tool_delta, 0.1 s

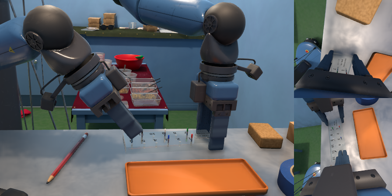R -17 228 491, 61 79 11, 18 0 -98, 2. L 139 260 539, 0 100 0, 18 0 -98, 60. Camera 276, 1 32 95, 100 -4 0

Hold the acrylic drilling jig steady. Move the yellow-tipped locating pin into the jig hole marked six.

R500501501500500500498 L500500503500500500490
